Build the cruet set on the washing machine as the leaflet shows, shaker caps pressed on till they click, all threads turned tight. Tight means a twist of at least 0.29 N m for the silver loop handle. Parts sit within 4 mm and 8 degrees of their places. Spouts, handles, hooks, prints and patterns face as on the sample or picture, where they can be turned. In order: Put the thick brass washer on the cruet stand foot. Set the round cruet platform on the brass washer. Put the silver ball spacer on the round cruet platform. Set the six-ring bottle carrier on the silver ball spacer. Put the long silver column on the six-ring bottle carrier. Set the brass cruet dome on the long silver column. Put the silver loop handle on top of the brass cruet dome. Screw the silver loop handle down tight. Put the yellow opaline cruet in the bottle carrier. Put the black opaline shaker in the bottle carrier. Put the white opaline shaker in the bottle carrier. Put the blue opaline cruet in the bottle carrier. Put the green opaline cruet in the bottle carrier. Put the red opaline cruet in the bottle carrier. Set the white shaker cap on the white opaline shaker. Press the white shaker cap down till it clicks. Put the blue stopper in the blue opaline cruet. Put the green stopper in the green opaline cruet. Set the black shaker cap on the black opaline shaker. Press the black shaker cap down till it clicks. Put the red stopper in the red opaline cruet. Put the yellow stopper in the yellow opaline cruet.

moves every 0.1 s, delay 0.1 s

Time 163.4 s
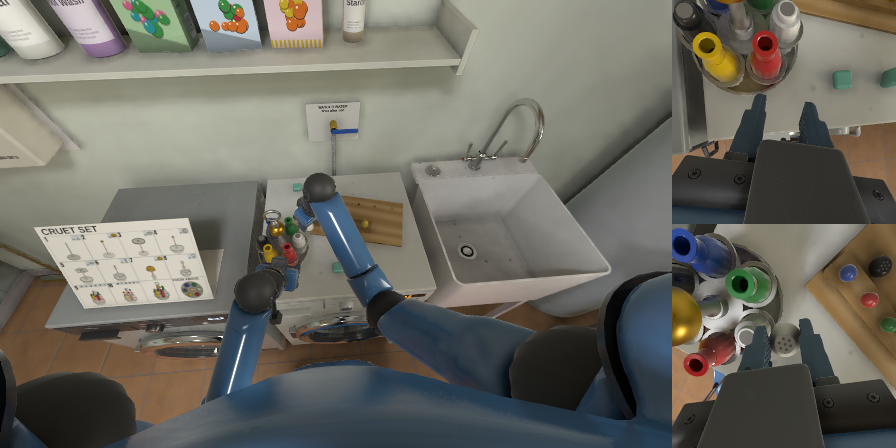C556 R473664361477595520564500576031e527641288 L466663325509581558599500484036e438651223

R483500485499489499500
R491505492499494499500
hold
R500501499500499501500
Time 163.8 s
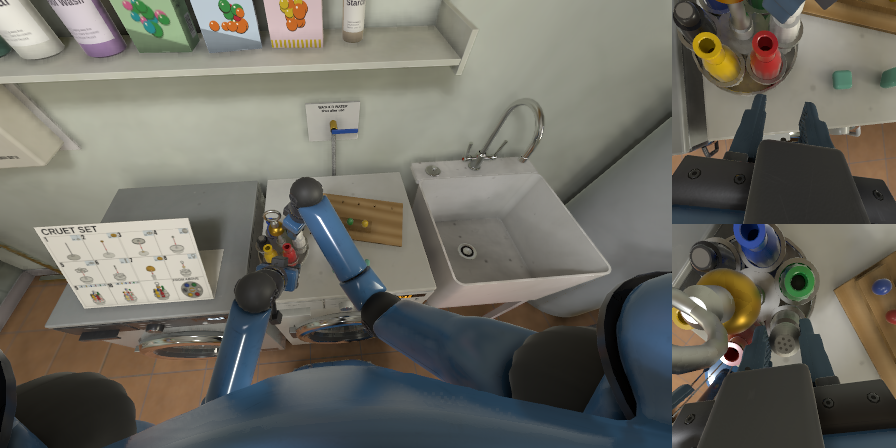C556 R466665355476596515552500585031e524640287 L466663325509581558599500484036e438651223

hold
hold
R500503500500501499500
R499507501500501498500
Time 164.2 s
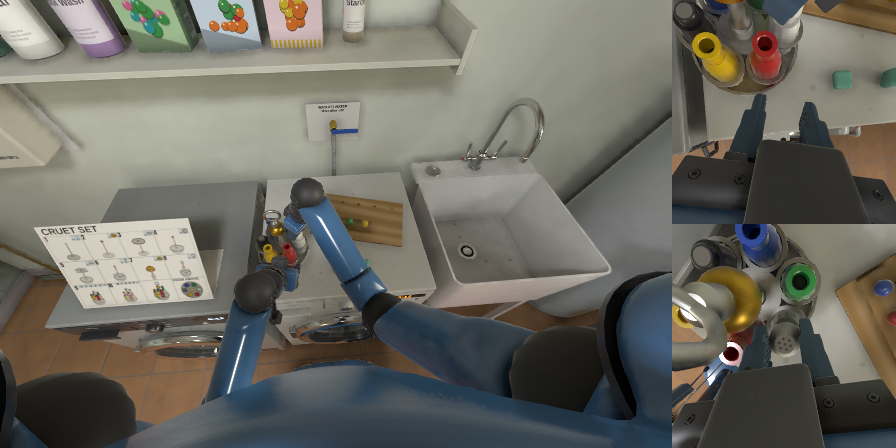C556 R466665355475595515552500585031e524641287 L466663325509581558599500484036e438651223

R499509501
R500508500500500500511
hold
hold
